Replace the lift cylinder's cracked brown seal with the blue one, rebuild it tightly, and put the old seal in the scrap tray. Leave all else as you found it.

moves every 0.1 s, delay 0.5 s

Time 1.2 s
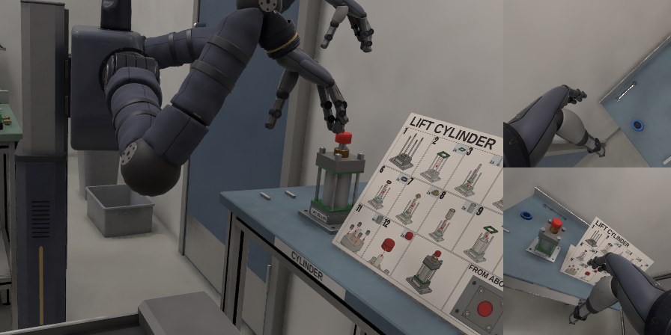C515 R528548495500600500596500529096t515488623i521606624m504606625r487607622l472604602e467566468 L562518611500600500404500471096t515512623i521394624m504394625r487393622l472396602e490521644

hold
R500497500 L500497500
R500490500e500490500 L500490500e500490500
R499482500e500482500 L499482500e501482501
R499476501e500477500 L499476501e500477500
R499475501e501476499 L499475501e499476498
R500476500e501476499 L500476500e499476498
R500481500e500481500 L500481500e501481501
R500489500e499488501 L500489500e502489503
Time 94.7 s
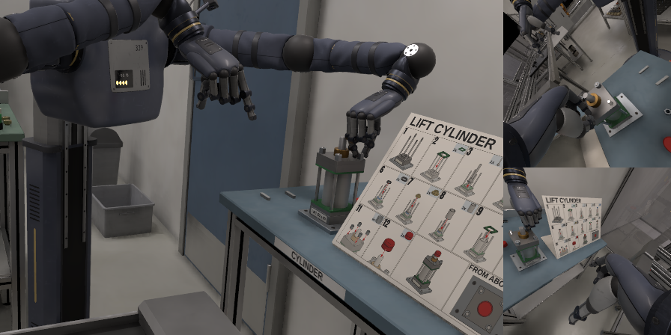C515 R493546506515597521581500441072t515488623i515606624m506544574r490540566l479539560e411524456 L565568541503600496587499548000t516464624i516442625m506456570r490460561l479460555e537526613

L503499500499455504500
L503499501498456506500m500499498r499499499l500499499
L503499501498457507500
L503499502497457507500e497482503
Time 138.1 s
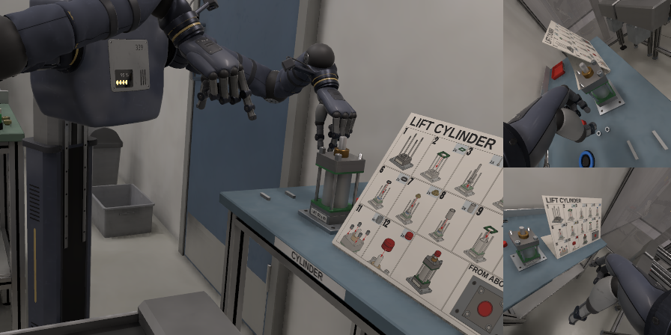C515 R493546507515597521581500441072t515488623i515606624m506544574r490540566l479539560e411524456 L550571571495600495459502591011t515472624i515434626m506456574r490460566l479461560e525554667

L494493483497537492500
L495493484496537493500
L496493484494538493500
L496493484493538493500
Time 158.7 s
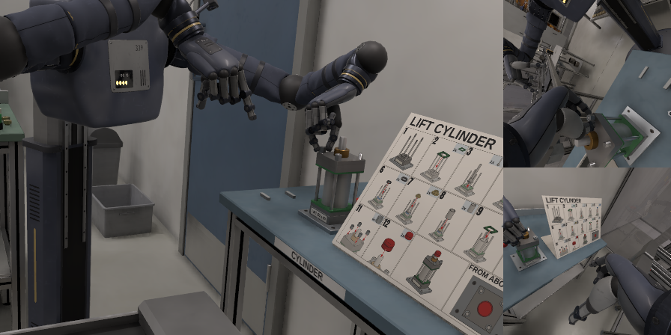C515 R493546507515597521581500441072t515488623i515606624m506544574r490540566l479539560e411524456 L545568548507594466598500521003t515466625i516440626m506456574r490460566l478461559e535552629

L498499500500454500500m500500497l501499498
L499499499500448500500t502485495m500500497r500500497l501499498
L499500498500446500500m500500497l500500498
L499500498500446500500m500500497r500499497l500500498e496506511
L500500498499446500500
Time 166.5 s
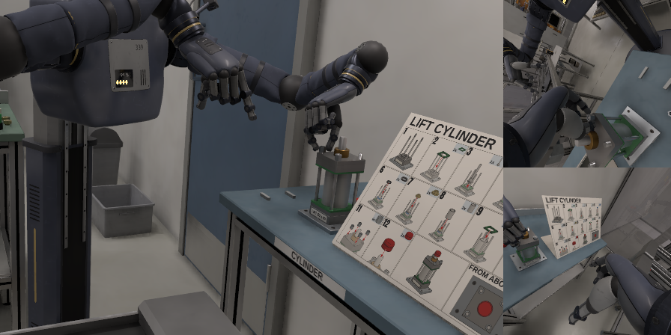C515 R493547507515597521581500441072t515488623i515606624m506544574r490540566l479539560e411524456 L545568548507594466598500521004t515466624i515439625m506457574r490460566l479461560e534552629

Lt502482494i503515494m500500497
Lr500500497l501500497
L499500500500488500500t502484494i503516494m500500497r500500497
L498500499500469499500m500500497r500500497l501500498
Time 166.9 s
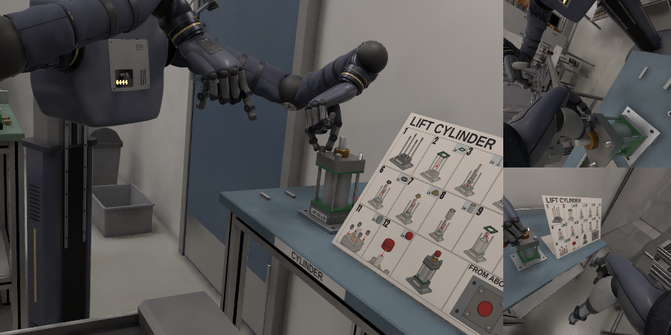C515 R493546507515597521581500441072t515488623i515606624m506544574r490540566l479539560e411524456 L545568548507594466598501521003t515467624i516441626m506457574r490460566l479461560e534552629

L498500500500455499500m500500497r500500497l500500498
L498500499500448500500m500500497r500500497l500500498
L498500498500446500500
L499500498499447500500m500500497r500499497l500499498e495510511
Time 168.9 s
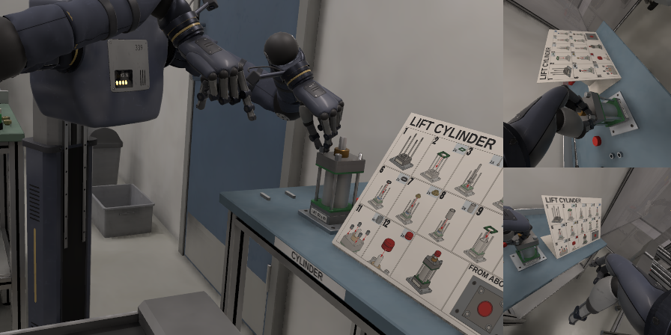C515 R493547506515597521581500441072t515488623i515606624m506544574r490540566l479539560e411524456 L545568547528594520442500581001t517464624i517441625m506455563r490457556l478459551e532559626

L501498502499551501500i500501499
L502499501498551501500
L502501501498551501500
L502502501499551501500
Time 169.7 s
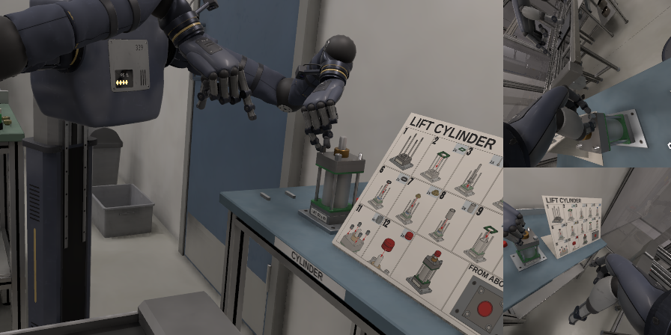C515 R493547507515597521581500441072t515488623i515606624m506544574r490540566l479539560e411524456 L545567548521594473579499561007t516468624i516437625m506455563r490458556l478459551e533555639

Lm500501507r500501504l500501503
Lt500497500i500502500m500500508r500500507l501502505
L500500499i500503500
Lt500497500
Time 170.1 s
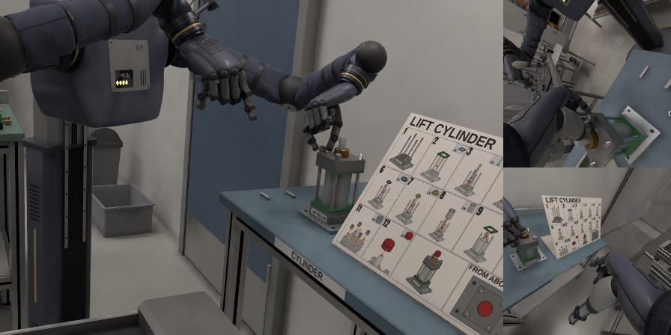C515 R493547506515597521581500441072t515488623i515606624m506544574r490540566l479539560e411524456 L545568547507594466598500521007t516468624i516437625m506455564r490459557l478459552e534553629

Lt500497500i500503500
Li500503500
Lt500499500i500503500
Li499500500
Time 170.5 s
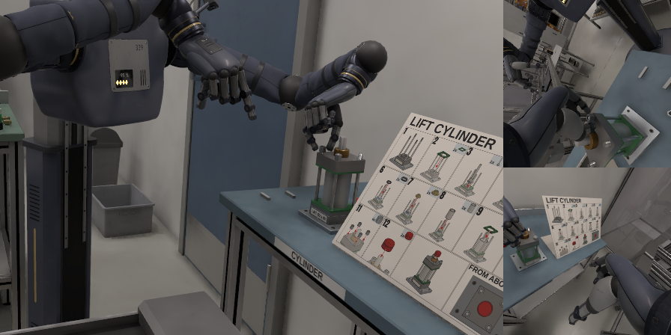C515 R493547507515597521581500441072t515488623i515606624m506544574r490540566l479539560e411524456 L545568548507594466598500521005t515467624i516438625m506457574r490460565l479461559e534553629

Lt501494498i501506498m500500498r500499499l500500499
Lt501487496i502512496m500500497r500500497l500500498
Lt502484494i503515494m500500497l501500497
L500500500500497500500m500500497r500500497
L499500500500481500500t501484495i502515495m500500497r500500497l501499497
L498500500500463500500m500500497r500500497
L498500499500452500500t501485495m500500497r500500497l500500498
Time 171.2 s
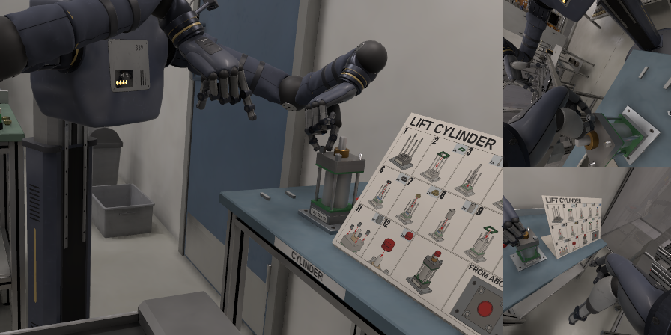C515 R493547507515597521581500441072t515488623i515606624m506544574r490540566l479539560e411524456 L545568548507594466598500521003t515466624i516440625m506456574r490460566l479461559e534553629

L498500498500447500500i503516494m500500497r500500497l500500498
L498500497500446500500e495508519
L499500497500447500500m500500497r500499498l500499498
L500500497499446500500e499505492
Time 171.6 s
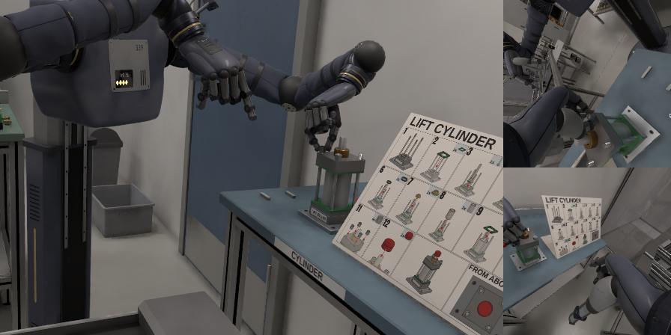C515 R493547506515597521581500441072t515488623i515606624m506544574r490540566l479539560e411524456 L545568547514594469592500540000t515464624i516441625m506456570r490460562l479461555e533555636

L501500497499445500500m500500497r500499498
L502500497499444500500
L503500497500443500500m500499498r499499499l500499499
L503500498500457500500
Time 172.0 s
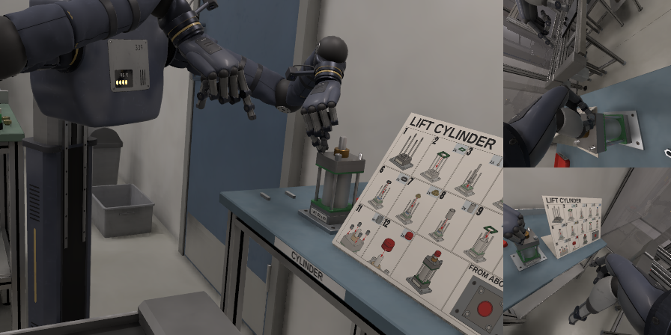C515 R493546507515597521581500441072t515488623i515606624m506544574r490540566l479539560e411524456 L545568547531594485546499589000t515463624i516441625m506456567r491460559l479460553e532557643

L502500500500480499500
Li502514494r500498499
hold
Li502514495
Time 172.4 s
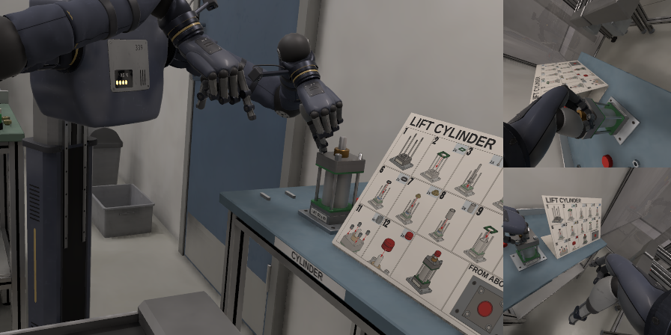C515 R493546507515597521581500441072t515488623i515606624m506544574r490540566l479539560e411524456 L545568547530594515457500590000t516464624i516441625m506456563r491459557l479460552e532559629

L501499502501508500500t500493498i500507498r500501500
L500498502500519500500t500501500i500500501
L500497503500532500500t500502500i500499500
L500497504500543500500t499503500i500498500
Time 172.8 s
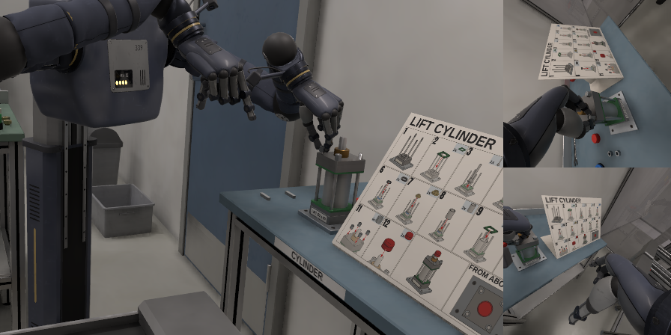C515 R493546506515597521581500441072t515488623i515606624m506544574r490540566l479539560e411524456 L545568547525594522433501574001t516464624i517441625m506455563r490458556l478459551e532559624

L500497504500549501500i500498499
L500498503499551501500
L500499502499552501500t500501500
L500499502499552501500
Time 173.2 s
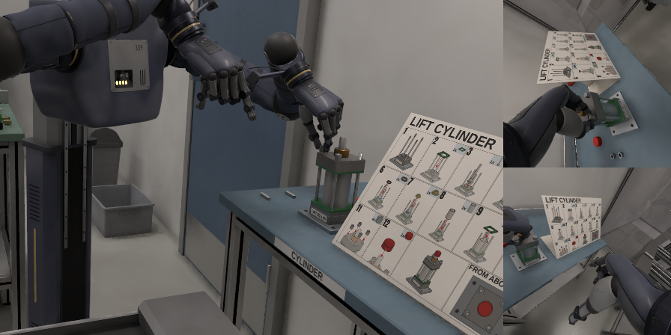C515 R493547506515597521581500441072t515488623i515606624m506544574r490540566l479539560e411524456 L545568547528594520443500582002t517465624i516440625m506455562r490458556l478459551e532559627

L501499502498551501500e501499492
L502500502498551501500
L502502501499550500500
L502502500499550500500
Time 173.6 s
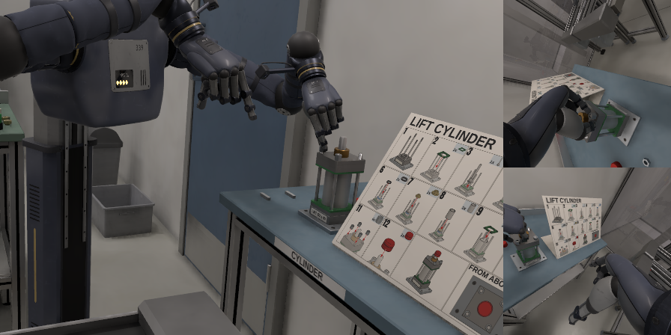C515 R493546507515597521581500441072t515488623i515606624m506544574r490540566l479539560e411524456 L545567548534594496516499599007t516468624i516437625m506455562r490458556l478459551e532557643

L501502500500537501500t500501500m500500501r500500501l500500501
L501500500500517501500t500502500m500500502r500501504l501502503
Li499500500m500501507l500502505
Lt499501500i499499500m500501505r500501507l500501503
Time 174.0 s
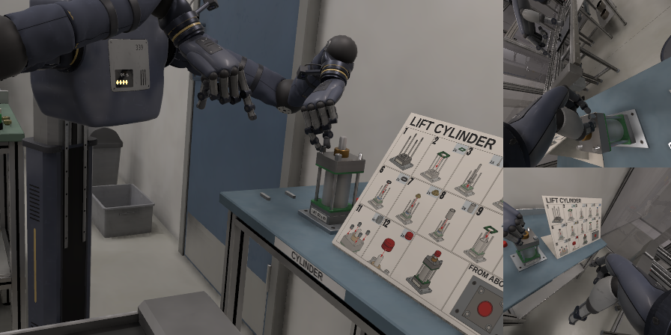C515 R493546507515597521581500441072t515488623i515606624m506544574r490540566l479539560e411524456 L545567548523594475574500567007t516468624i516437625m506455562r490458556l478459551e533556639

Lm500501507l500501506
Lt500496500i500503500m500500506r500500505
Lr500500503
hold
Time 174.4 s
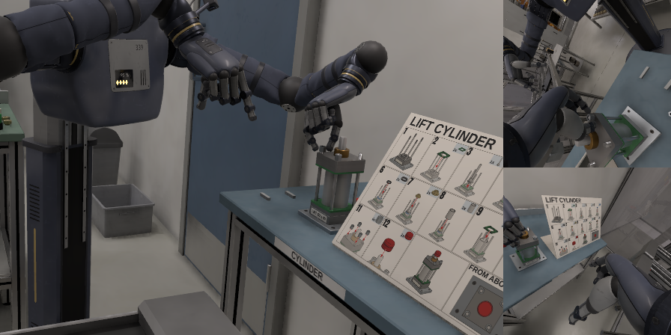C515 R493547506515597521581500441072t515488623i515606624m506544574r490540566l479539560e411524456 L545568547507594466598500521008t516469624i516437625m506455563r490458557l478459552e534553628

Lt499497500i500504500
Lt499497500
Lt500501500i500501500
Lt501495498i501505498r500500499l501499499
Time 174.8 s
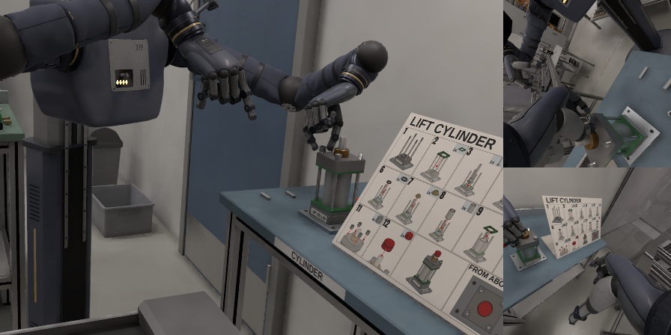C515 R493547507515597521581500441072t515488623i515606624m506544574r490540566l479539560e411524456 L545568548507594466598500521006t515468624i515438625m507456573r490459565l478461559e534553628

Lt502488496i502512496m500500497r500500497l501500497
Lt502483494i503515494l501500497
Lt502485495m500500497r500500497l501500497
L499500500500488500500t501485495i502515495m500500497r500500497l501500497
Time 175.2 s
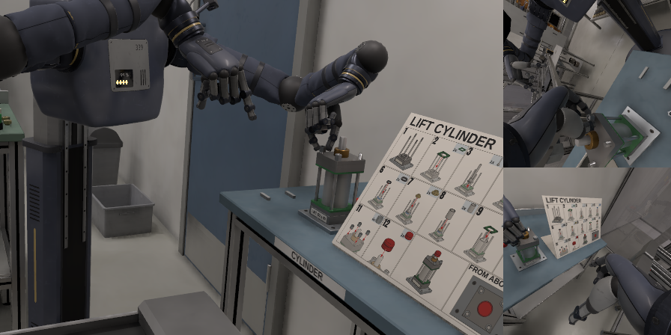C515 R493547507515597521581500441072t515488623i515606624m506544574r490540566l479539560e411524456 L545568548507594466598500521002t515466624i516441625m507456574r490460566l479461559e534553628

L498500500500469500500t502485495m500500497r500500497
L498500500500459500500m500500497r500500497l500500498
L498500499500459500500i503515494m500500497r500500497l500500498
L499500498500461500500
L499500498500461500500m500500497r500499498l500499498
L499500499500461500500
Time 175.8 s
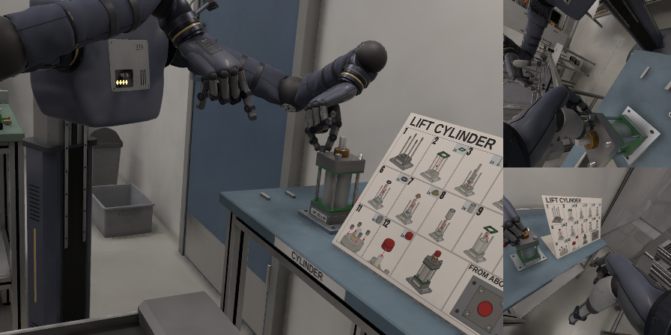C515 R493547506515597521581500441072t515488623i515606624m506544574r490540566l479539560e411524456 L545568547509594467596500528001t515465624i516442625m507456570r490460562l479461556e534554630

L500500499499461500500m500500497r499499498
L500500499499471500500
L500500500500486499500m500499498r499499499l500499499
hold
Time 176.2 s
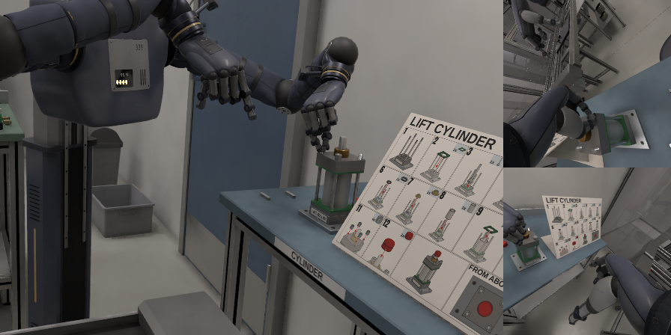C515 R493546507515597521581500441072t515488623i515606624m506544574r490540566l479539560e411524456 L545568547528594481557500582000t516464624i517442625m507456566r491460559l479461553e532557643

L501500500500500500500
Lr500498499l500499500
Lr500499499
L501499501500508500500t501493498i501507498
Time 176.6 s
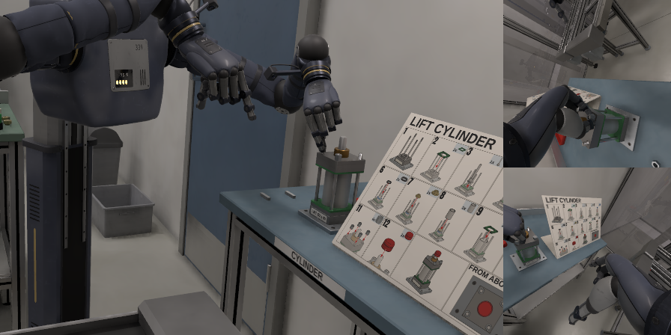C515 R493546506515597521581500441072t515488623i515606624m506544574r490540566l479539560e411524456 L545568547533594494515501599000t516464624i517441625m507456563r490459557l479460552e531558644

L501497502500519500500t500501500i500499500r500501500l500501500
L501497503500530500500t500502500i500498500
L501497503500539500500t499503500i500498500
L501497502500544500500t499503500
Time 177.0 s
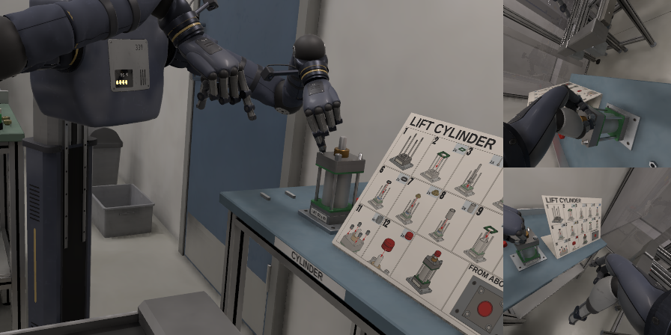C515 R493546507515597521581500441072t515488623i515606624m506544574r490540566l479539560e411524456 L545568547534594495512500599001t516464624i517441625m507455562r490458556l478459551e531558643

L502498501500546500500
L502502501500546500500i500501499
L502505501500545500500
L501504500500534500500m500500501r500500501l501500501
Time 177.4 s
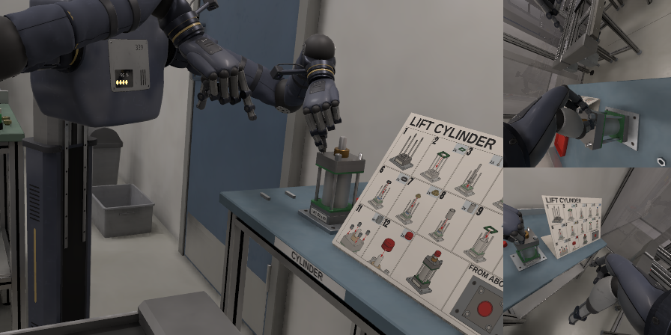C515 R493546507515597521581500441072t515488623i515606624m506544574r490540566l479539560e411524456 L545567548531594485544500590004t517465624i517438626m507455562r490458556l478459551e532556644

Lt500501500i499499500m500501504r500501502l500500503
L500500501501503500500t500502500m500502507r500501506l501501503
Lm500502507r500501504l501501506
Lt499501501i499498501m500501506r500501507l501501504
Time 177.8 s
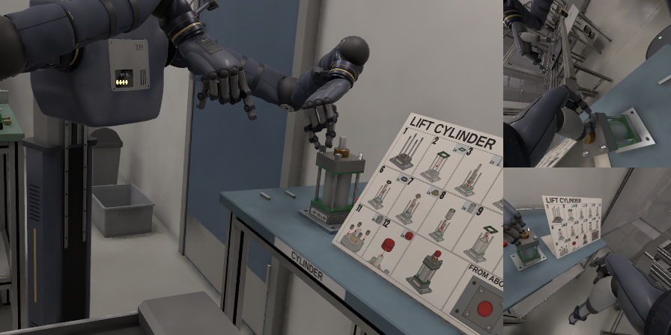C515 R493546507515597521581500441072t515488623i515606624m506544574r490540566l479539560e411524456 L545567548517594470587500549007t516468624i517438625m507455562r490458556l478459551e534554636

Lt499496501i499503501m499500506l500501505
Li500504500r500500504
Lt500494500i501507500
L499500500t500494500i501507500
